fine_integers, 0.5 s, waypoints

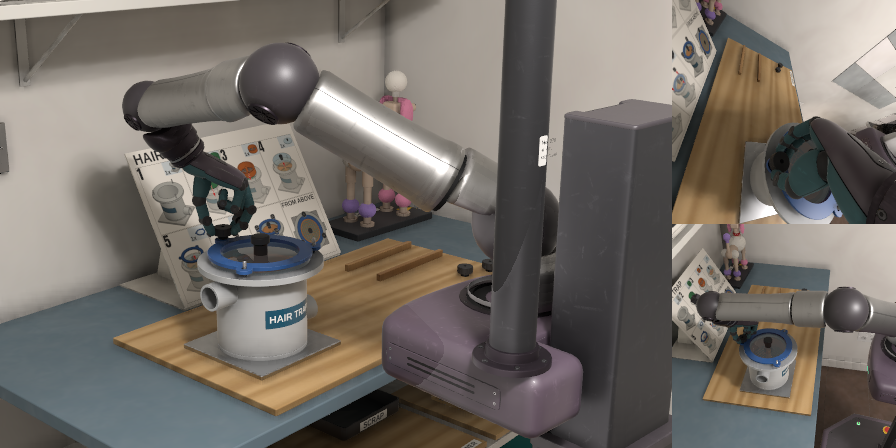R 577 95 196, 0 0 -100, -36 -93 0, 21, tips 15 28 124, 23 66 125, 6 64 124, -11 43 56, -22 42 51. Base. Camera -712 1014 685, 71 -64 -29, -67 -74 0
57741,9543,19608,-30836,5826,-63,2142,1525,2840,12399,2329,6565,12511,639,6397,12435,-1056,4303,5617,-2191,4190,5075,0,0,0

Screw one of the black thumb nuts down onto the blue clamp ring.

57696,9461,19597,-27873,14622,109,655,1967,4199,12010,2253,5982,12310,625,5873,12243,-1080,4333,5611,-2113,4108,5141,8,-2,-2
